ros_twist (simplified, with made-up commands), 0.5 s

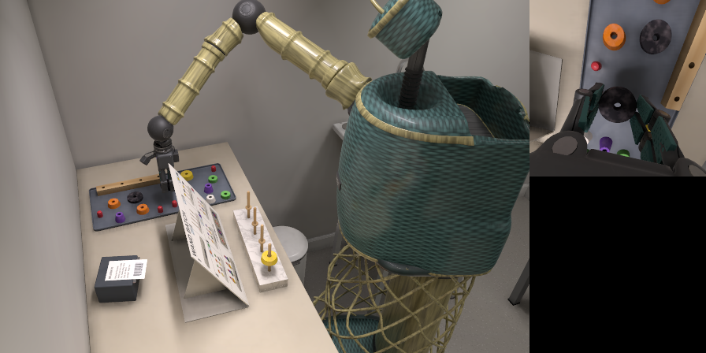R 760 -292 966, 1 0 -100, 25 -97 0, 55. Base. Camera 453 1080 2058, -3 -79 -61, -100 3 1

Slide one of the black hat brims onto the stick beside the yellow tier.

twist: {linear: {x: -0.198, y: 0.037, z: 0.116}, angular: {x: 0.00, y: 0.00, z: 0.00}}
gripper: {position: 0.042}
cmd_vel: {linear: {x: 0.000, y: 0.000}, angular: {z: 0.000}}
